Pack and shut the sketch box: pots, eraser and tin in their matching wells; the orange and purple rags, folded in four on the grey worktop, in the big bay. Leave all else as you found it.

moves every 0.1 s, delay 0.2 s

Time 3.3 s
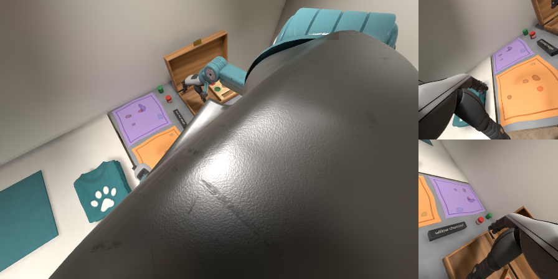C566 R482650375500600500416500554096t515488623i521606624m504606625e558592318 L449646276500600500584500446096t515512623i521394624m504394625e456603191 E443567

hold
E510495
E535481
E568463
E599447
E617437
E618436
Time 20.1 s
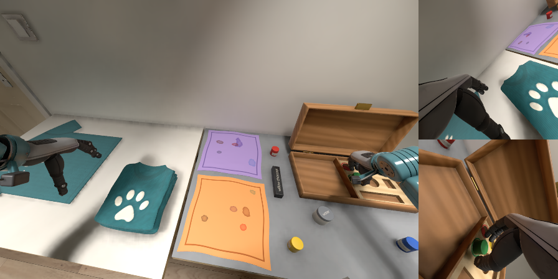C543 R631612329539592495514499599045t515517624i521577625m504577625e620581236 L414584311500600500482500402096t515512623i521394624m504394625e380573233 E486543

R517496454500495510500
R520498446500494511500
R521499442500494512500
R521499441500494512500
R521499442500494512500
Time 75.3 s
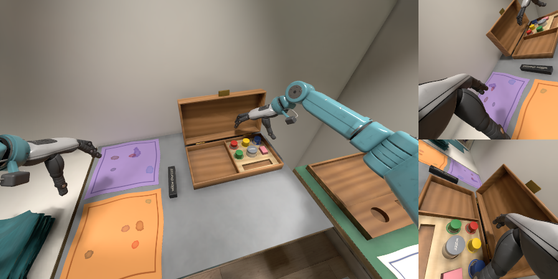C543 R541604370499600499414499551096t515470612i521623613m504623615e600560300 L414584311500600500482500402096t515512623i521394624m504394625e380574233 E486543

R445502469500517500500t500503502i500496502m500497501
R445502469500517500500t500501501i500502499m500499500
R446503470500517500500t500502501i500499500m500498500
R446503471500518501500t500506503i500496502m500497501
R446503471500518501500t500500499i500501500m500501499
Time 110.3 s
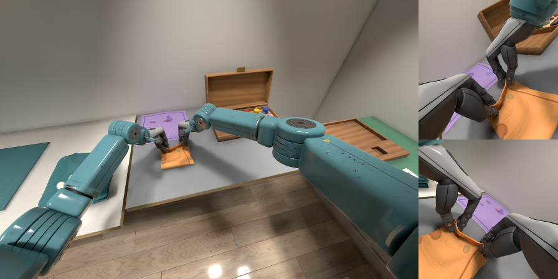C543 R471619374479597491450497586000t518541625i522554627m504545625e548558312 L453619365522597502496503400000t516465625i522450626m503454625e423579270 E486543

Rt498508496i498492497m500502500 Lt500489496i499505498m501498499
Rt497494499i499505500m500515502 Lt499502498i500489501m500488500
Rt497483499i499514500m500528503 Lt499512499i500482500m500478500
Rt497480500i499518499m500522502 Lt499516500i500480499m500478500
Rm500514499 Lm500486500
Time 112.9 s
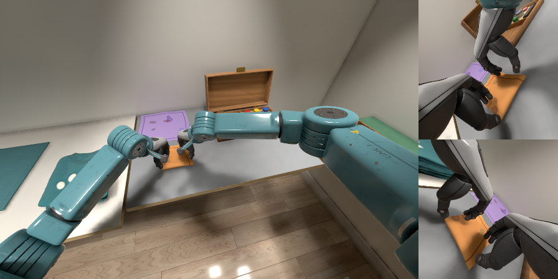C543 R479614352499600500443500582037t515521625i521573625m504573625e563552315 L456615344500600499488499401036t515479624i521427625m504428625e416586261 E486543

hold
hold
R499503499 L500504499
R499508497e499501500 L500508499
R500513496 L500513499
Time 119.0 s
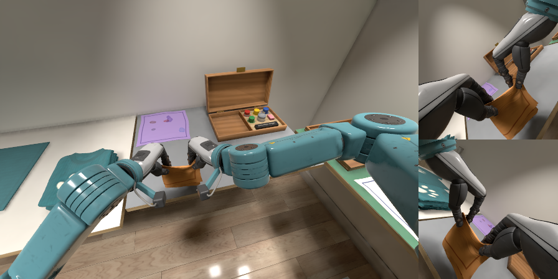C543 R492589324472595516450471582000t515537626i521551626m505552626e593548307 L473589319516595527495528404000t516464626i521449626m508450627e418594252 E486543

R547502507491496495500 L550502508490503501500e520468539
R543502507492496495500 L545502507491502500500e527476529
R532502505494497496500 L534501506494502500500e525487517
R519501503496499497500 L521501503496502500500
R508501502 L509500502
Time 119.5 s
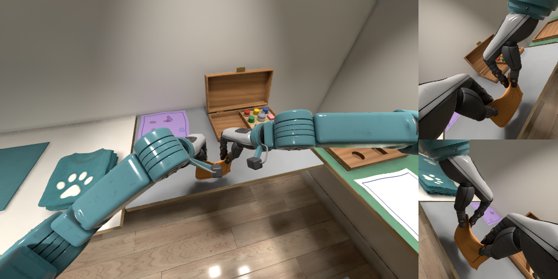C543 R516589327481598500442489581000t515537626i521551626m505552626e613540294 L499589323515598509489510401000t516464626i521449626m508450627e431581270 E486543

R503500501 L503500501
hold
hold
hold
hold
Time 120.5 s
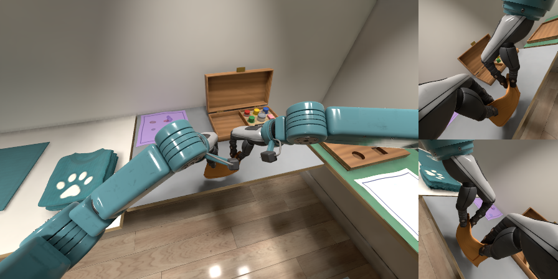C543 R520589328483599498442492581000t515537626i521551626m505552626e614540293 L503589323516599506488508401000t516464626i521449626m508450627e433580271 E486543

hold
hold
hold
hold
hold
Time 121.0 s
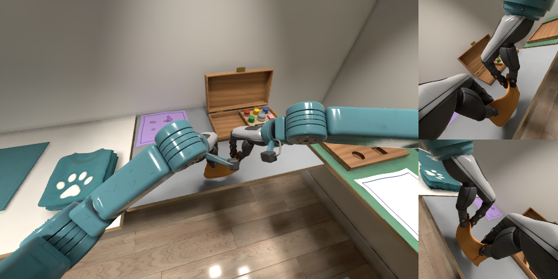C543 R520589328483599498442492581000t515537626i521551626m505552626e614540293 L503589323516599506488508401000t516464626i521449626m508450627e433580271 E486543

hold
hold
B503498500
B510493500
B519485500
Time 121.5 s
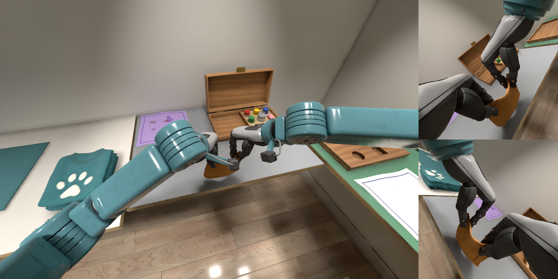C543 R520589328483599498442492581000t515537626i521551626m505552626e614540293 L503589323516599506488508401000t516464626i521449626m508450627e434580272 E486543

B529476499
L501501501 B538470499
B545466499
B548463499
B547463499
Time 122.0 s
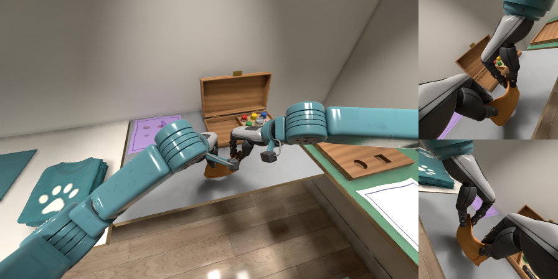C543 R520589328483599498442492581000t515537626i521551626m505552626e615540296 L503589323516599506488508401000t516464626i521449626m508450627e434580275 E486543

B545465499
B540469499
B533474499
B524481499
B514489499
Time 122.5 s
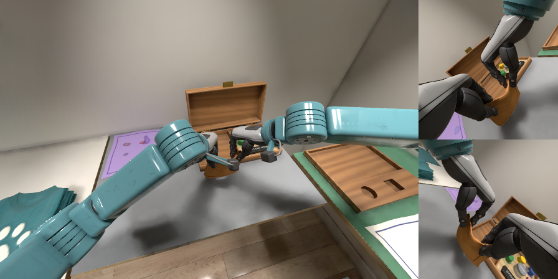C543 R520589328483598497442492581000t515537626i521551626m505552626e615540294 L503589323516599506488508401000t516464626i521449626m508450627e434580273 E486543

hold
hold
B500500500
hold
hold
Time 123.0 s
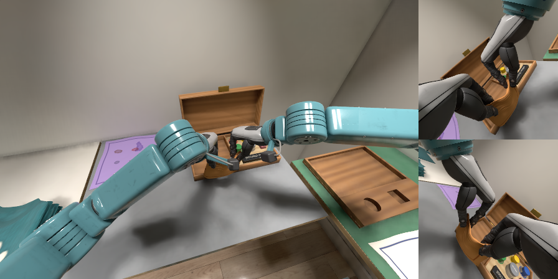C543 R520589328483599498442492581000t515537626i521551626m505552626e614540293 L503589323516599506488508401000t516464626i521449626m508450627e434580272 E486543

hold
hold
hold
hold
hold
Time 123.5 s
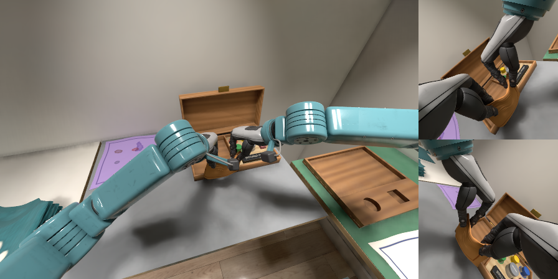C543 R520589328483599498442492581000t515537626i521551626m505552626e614540293 L503589323516599506488508401000t516464626i521449626m508450627e433580271 E486543

hold
hold
hold
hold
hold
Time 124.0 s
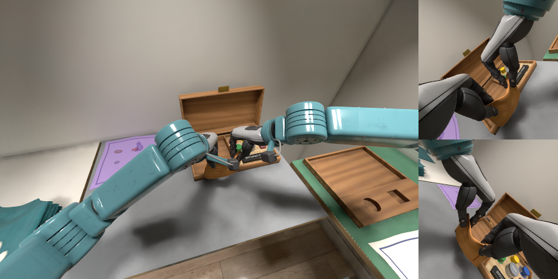C543 R520589328483599498442492581000t515537626i521551626m505552626e614540293 L503589323516599506488508401000t516464626i521449626m508450627e433580271 E486543

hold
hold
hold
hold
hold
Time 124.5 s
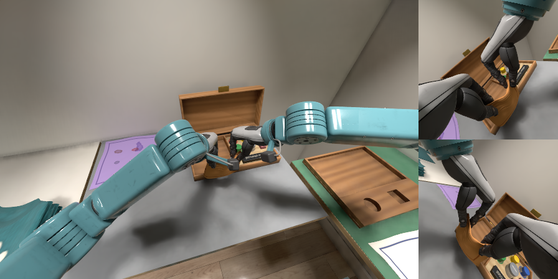C543 R520589328483599498442492581000t515537626i521551626m505552626e614540293 L503589323516599506488508401000t516464626i521449626m508450627e433580271 E486543

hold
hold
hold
R499504505 L498504505
R497509510 L497508510
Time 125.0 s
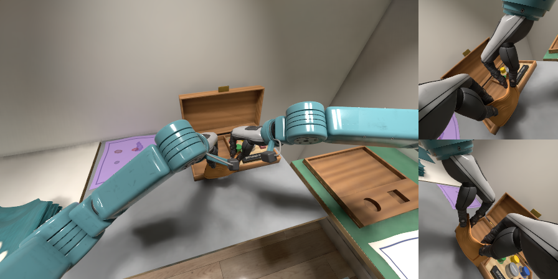C543 R520589328483599498442492581000t515537626i521551626m505552626e614540293 L503589323516599506488508401000t516464626i521449626m508450627e433580271 E486543

R494516519 L494516519
R491522527500499500500 L491522527500500499500
R490525532 L490525532
R490526534 L490526535
R490525536 L490525536
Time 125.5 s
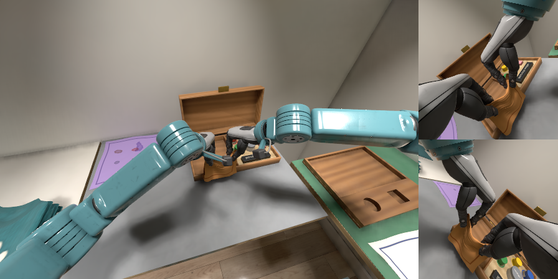C543 R517597337483598497441492580000t515537626i521551626m505552626e608544298 L500597333516599506488508401000t516464626i521449626m508450627e432581270 E486543

R491525535e478508515 L490524536501499500500
R492522532 L491521532
R493518527501500500500 L493518527
R494515523 L495516523
R495515522501500500500 L495515521501500500500e503490507
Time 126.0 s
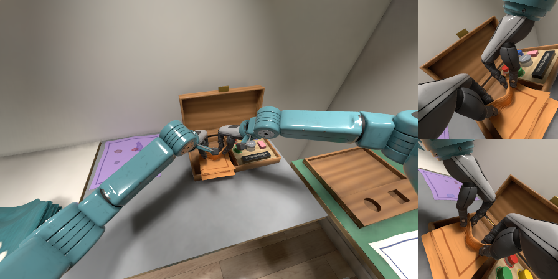C543 R512609355483598497441492580000t515537626i521551626m505552626e597548305 L495609350516599506488508401000t516464626i521449626m508450627e435579272 E486543

R495515522502500500500 L495514521502500500500e501486509
R494514521 L493514521e502485509
R495512517 L496512517e505488507
R497509512 L497508513e506491506
R499504507 L498504507
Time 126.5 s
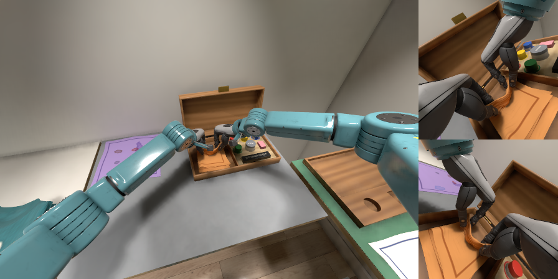C543 R509617366483599499440491580000t515537626i521551626m505552626e588552309 L492617362516598508488509401000t516464626i521449626m508450627e437573276 E486543

L499502502
hold
hold
Rt503529488i499482492m499492495 Lt502472488i498518492m496510494
Rt502514494i500495497m499501498 Lt501487494i499503498m496500497
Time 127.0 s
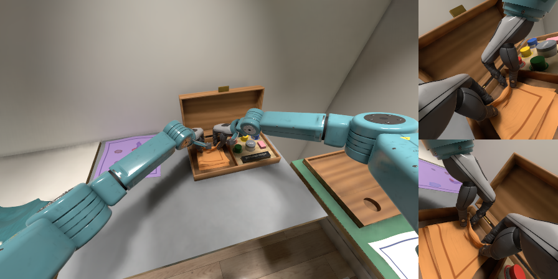C543 R508619369483599499440491580000t515537626i521551626m505552626e587552309 L491619364516598508488510401000t516464626i521449626m508450627e438572277 E486543

Rt501496498i501510499m499512499 Lt500504498i500490500m498487499e498497501
Rt501489499i501515500m500514500 Lt500510500i500485500m500487500
Rt500486499i501516499m500513500 Lt500513501i500482500m500485500
Rt500491500i500509500m500506500 Lt500509500i500491499m500492499
Rt500497500i500502500m500502500 Lt500503500i500498500m500496500
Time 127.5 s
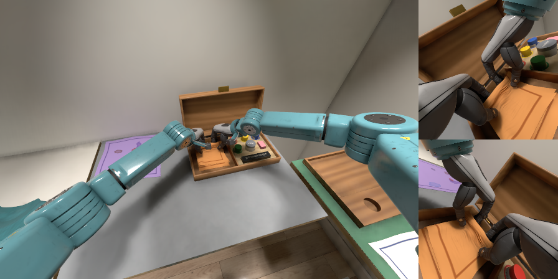C543 R508619369483599499441491580021t515529624i521565625m504566625e587552309 L491619364516598508488510401021t515471625i521434626m504436626e437571277 E486543

Li500502500
R499498502502500501500 L500498503502500501500
R498495507505500502500 L498494508505500501500e496493504
R498486509507500502500 L498484509508500502500e490487506
R498474507509500502500 L498471506510500503500e485487504
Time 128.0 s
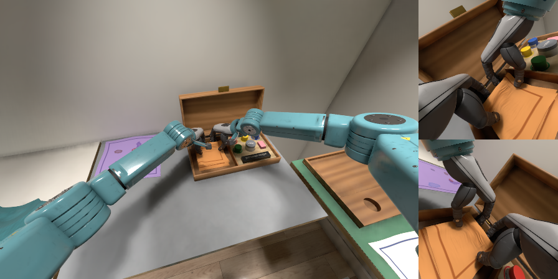C543 R508618370482598502441487579027t515526624i521567625m504568625e587552309 L491618366515598511488513402027t515474625i521432626m504432626e437570278 E486543

R501464496510500502500 L501463494510500502500
R506461481508500502500 L503461479507500502500
R514462470504500500500 L495466470504500502500
R524465465499500496500 L480475469500501502500
R533470463495499492500e533472481 L464483469497501502500
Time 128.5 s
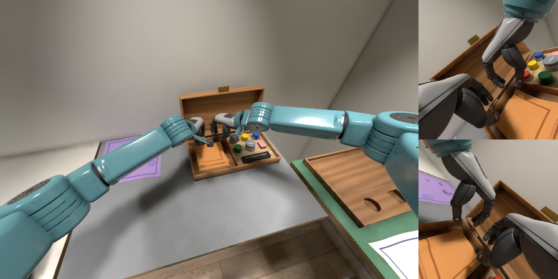C543 R510600366479596516441475577026t515526624i521567625m504568625e598548305 L490600361511596525487527404027t515474625i521432626m504432626e425567278 E486543

R538474462492498490500e529473480 L453488468495501502500
R538477464491498490500 L447490467494501502500
R535479467491499490500 L446490466494501502500
R528483474493499492500 L446490466494501503500
R519489482495499494500 L445490467494501503500
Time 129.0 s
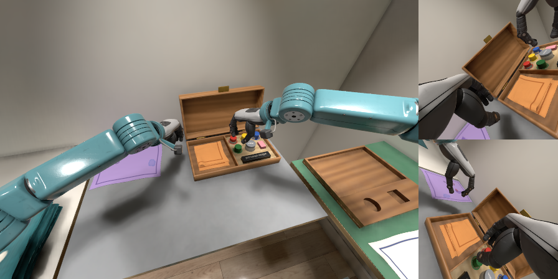C543 R529586346494600505437493578026t515526624i521567625m504568625e613537294 L466593343508598519485520403027t515474625i521433626m504432626e401565267 E486543

R511495490 L445491467493501503500
R504498496498499498500 L446491467493500502500
L446490467494500502500
L446490467494501502500
L448490468494501502500
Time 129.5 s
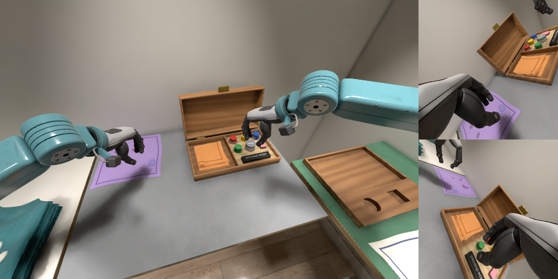C543 R535583341500600500436500577026t515526624i521567625m504568625e616535290 L438588325504600509484510402027t515474625i521433626m504432626e380558247 E486543

L451491471495501502500e478478458
L461493477496501502500
L474495484497500502500
L486497491498500501500
hold
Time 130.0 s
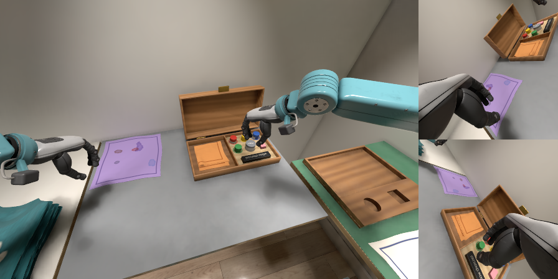C543 R535583341500600500436500577026t515526624i521567625m504568625e616535290 L415583311500600502482502402027t515474625i521433626m504432626e370549227 E486543

L498500500499500500500
hold
hold
B498502500
B492508500
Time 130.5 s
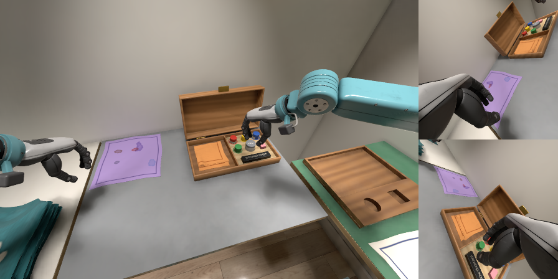C543 R535583341500600500436500577026t515526624i521567625m504568625e616535290 L414583310500600500482500402027t515474625i521433626m504432626e369548226 E486543

B483518501
B474527501
B467534501
B462539501
B458543502
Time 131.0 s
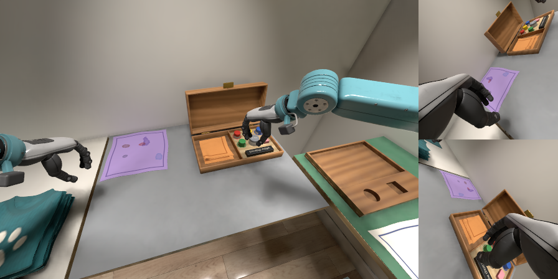C543 R535583341500600500436500577026t515526624i521567625m504568625e616535290 L414583310500600500482500402027t515474625i521433626m504432626e369548226 E486543

B457544502
B458543501
B461541501
R501501501 B465536501
B472529501
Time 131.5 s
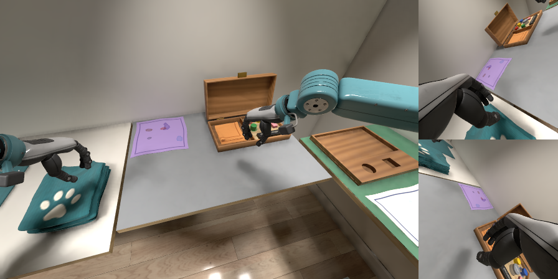C543 R535583341500600500436500577026t515526624i521567625m504568625e616535291 L414583310500600500482500402027t515474625i521433626m504432626e369549227 E486543

B479521501
B488513501
hold
hold
hold
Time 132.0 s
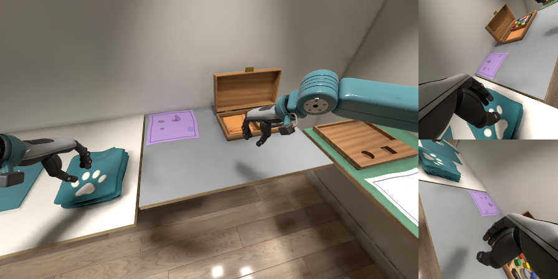C543 R535583341501600500436500577026t515526624i521567625m504568625e616535291 L414583310500600500482500402027t515474625i521433626m504432626e370549227 E486543

hold
hold
hold
hold
R495502505501501501500t500496500i500504500m500504500 L502502507501499500500t500503500i500497500m500497500
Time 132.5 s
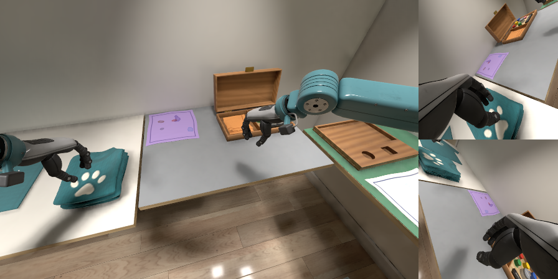C543 R535583341500600500436500577026t515526624i521567625m504568625e616535290 L414583310500600500482500402027t515474625i521433626m504432626e370548226 E486543

R489506511503503502500t500495500i500505500 L504506516503498500500t500505500i500495500m500496500
R479512522506505503500m500504500 L507512530507495500500
R469516531508507504500 L510516542510493500500
R462519538510509505500 L512519552511492501500
R459521541512510505500 L514521557512491501500
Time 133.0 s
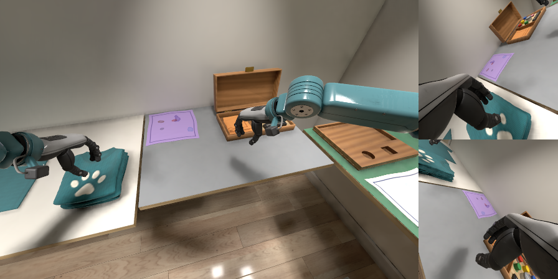C543 R526587350497600508442492581036t515521624i521572625m504572625e609538297 L417587322500600509488509401035t515479625i521428626m504428626e373554234 E486543

R458522542512510506500e458521526 L515522558513491500500
R458522542512509506500 L514522558514491500500
R457522542512510506500 L514522558514490501500e535523533
R457522543513510506500 L515522559514490501500
R457522543513510506500 L515521559514490501500
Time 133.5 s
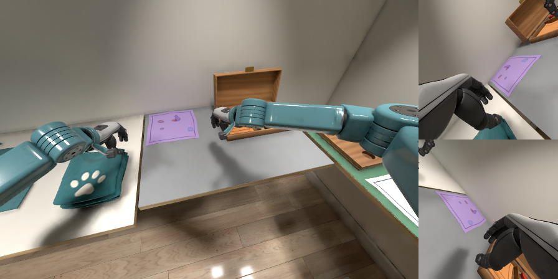C543 R504598373490595528459470586036t515521624i521572625m504573625e586550310 L424599353496595530505530405036t515479625i521428626m504428626e388567253 E486543

R458522542512510506500 L514522558514491501500
R460522539512509506500e436525499 L513522555513491500500
R466521534511508505500e436520494 L512522547512492500500
R478519521507505503500e453515491 L509519530508495501500
R490517509503503502500e473510493 L505516513
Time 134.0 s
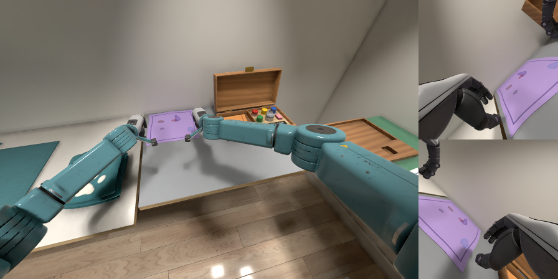C543 R483610394488587549477450583036t515521624i521572625m504573625e554563311 L430610383489586549519550416036t515479625i521428626m504428626e416575270 E486543

R497510503 L501510504
hold
hold
hold
R501505501 L500505501
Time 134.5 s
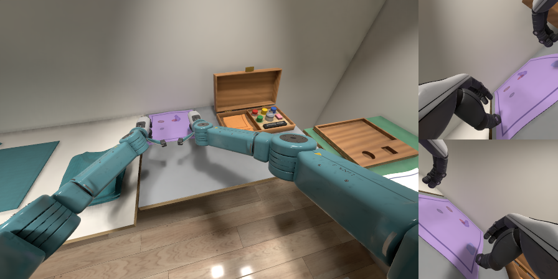C543 R480614397487585551480447583036t515521624i521572625m504573625e547566309 L431615387487585551520553418036t515479625i521428626m504428626e423575272 E486543

R500511501501500500500 L499510501
R500513500 L500512501
R500512499 L499511500
R500507500 L500507500
R500503499500499500500 L501503499
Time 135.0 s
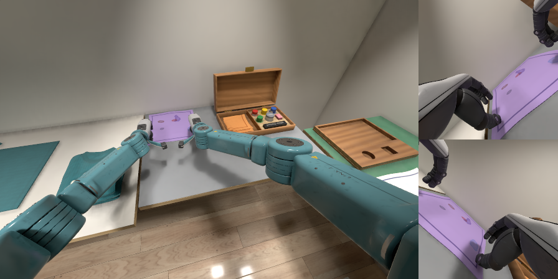C543 R480619397487585552480447582036t515521624i521572625m504573625e545569308 L431619387487585551520553418036t515479625i521428626m504428626e425575273 E486543

R501502494 L502502494
R504502487 L503501486
R508501473t500497501 L507501472e475517478
R511501461 L510501460t500503500e470521471
R513501453t500496501 L512501453t500503500e471522467
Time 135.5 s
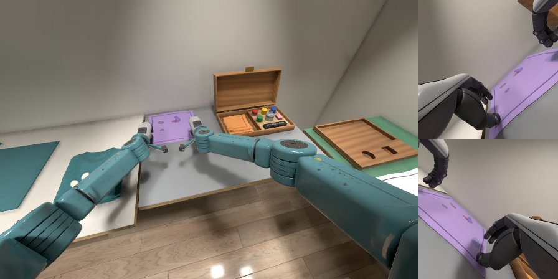C543 R482620391487584552479447582033t515524624i521572625m504573625e552570308 L433620381487585551520553418034t515477624i521428626m504428626e420580268 E486543

R514502450t500496501 L513501450e475520466
R514501449t500495501 L514501449t500504500e479517467
R514501449t500494501e527507492 L514501449e483515468
R514502449e524507491 L513501449e486513469
R514502449e521508490 L513501449t500503501e488512469
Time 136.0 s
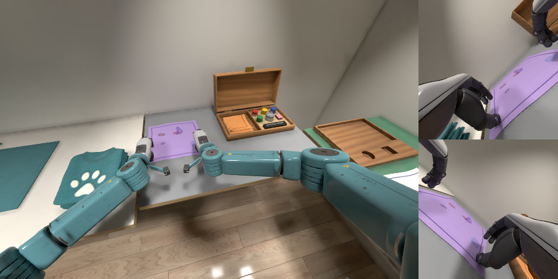C543 R489619366487584552479446582034t515523625i521572625m504573625e570575305 L440620355487585552520553418035t515478624i521428626m504428626e407590250 E486543

R514503448t500494500e518509489 L514501449t500503501e490511470
R514503448e516510488 L514502449e492510471
R514502449e514511488 L513502449e494509471
R514502450e511511488 L513502450e496509472
R512502457t499493501e508510489 L512501456e498507476
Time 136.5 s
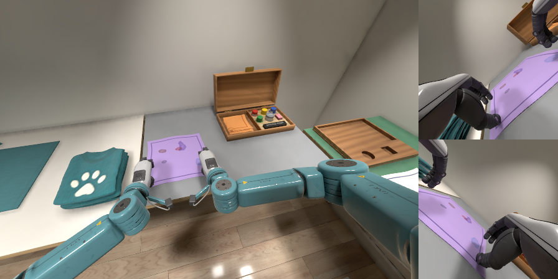C543 R496619339486584552479446582035t515522624i521572625m504573625e580579299 L447619328488585552520553418035t515478624i521428626m504428626e402596234 E486543

R509501467e505509491 L509501465e499505481
R506498477e503505494 L506497477t500504501e499503488
R505495483e501502497 L504494484e500501493
R506496480 L505496481t500501500e500502491
R507501475501501500500t501502500 L506501475501500500500t500498499e500503485
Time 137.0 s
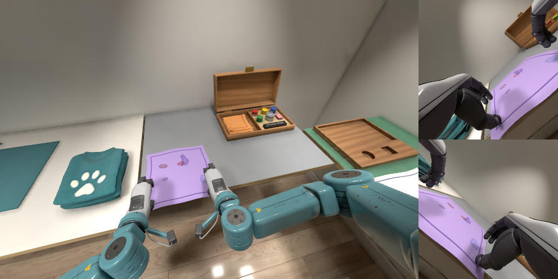C543 R500618323487584552479446582040t514517625i521572625m504573625e583583295 L452618311487585551520553418038t515481625i521428626m504428626e401598225 E486543

R505508478506501501500t501504499 L505507478506499501500e501504482
R503513486512500503500t501505499 L503513486512499503500t500498500
R501519494518500504500 L501519494518500505500t500499500
R501521498520500505500 L501521498520500505500
R500517499516500504500 L501517499517500504500
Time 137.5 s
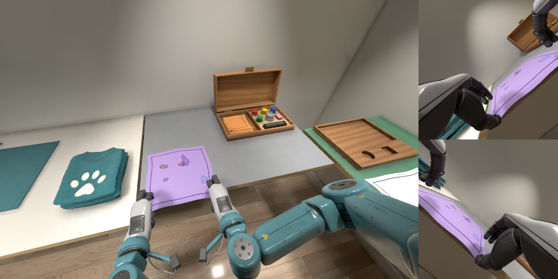C543 R503623315484574565482433572037t515521624i521572625m504573625e583589289 L454622303484575564518566427036t515479625i521428626m504428626e402600216 E486543

R500510499511500503500 L501510499511501503500
R500505500 L500505500505501501500
hold
hold
hold
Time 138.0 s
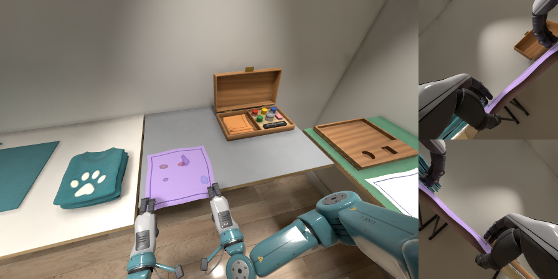C543 R503627315481561577485421560036t515521624i521572625m504573625e580593286 L454627303482562577515579440036t515479624i521428626m504428626e405602214 E486543

R500498504t500504500i500495500m500495500 L500498504t500495500i500507500m500506500
R500497508499500499500e501494507 L500497508499500500500
R499497510498500499500t500504500i500495500m500495500 L500496510498500500500t500495500i500507500m500506500
R499497508497500499500t500503500i500494500m500495500 L499496509497500499500t500495500i500507500m500506500
R499496505497500499500t500503500i500495500m500495500 L499496505497500499500t500496500i500507500m500506500
R500496502496499499500t500503500i500494500m500495500 L499497502496500499500t500496500i500507499m500506499
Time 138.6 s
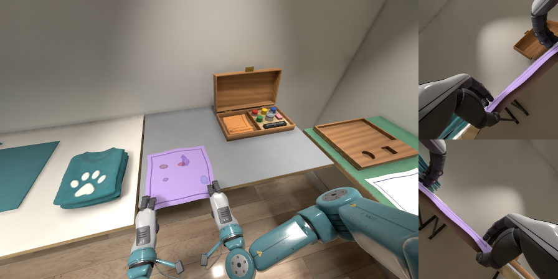C543 R502626318482563575485422561027t515525624i521567626m504567625e581591288 L454626306482563575515577439024t515474624i521435626m504435626e405601216 E486543

R500497500495500499500t500504500i500494500m500495500 L500497500495500499500t500496500i500507499m500506499
R500497499495500499500t500504500i500494500m500495500 L500497499495500499500t500495500i500506500m500506500
R500497499496500499500t499504500i500494500m500495500 L500497499496500499500t500495500i500505500m500505500
R500498499496500499500t499504500i500494500m500495500 L500498499496500499500t499495500i500505500m500505500
R500498499495500499500t500504500i500494500m500495500 L500498499495500499500t499495500i500506499m500505500e497498504
